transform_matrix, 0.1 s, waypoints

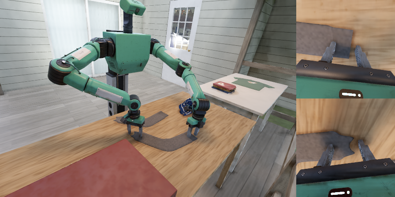R 536 -266 815, 6 3 -100, -89 -46 -7, 62. L 751 15 814, -1 -7 -100, 22 97 -7, 49. Base. Camera 1084 -690 1391, -66 61 -44, 65 75 7
right matrix: 0.461 -0.886 0.061 0.536 -0.888 -0.459 0.035 -0.266 -0.003 -0.070 -0.998 0.815; gripper: 0.062
left matrix: -0.975 0.223 -0.008 0.751 0.223 0.972 -0.070 0.015 -0.008 -0.070 -0.998 0.814; gripper: 0.049
base: 0.000 0.000 0.000

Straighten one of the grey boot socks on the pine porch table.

right matrix: 0.460 -0.886 0.057 0.536 -0.888 -0.459 0.030 -0.266 -0.001 -0.065 -0.998 0.812
left matrix: -0.978 0.210 -0.015 0.751 0.211 0.975 -0.066 0.015 0.001 -0.068 -0.998 0.812
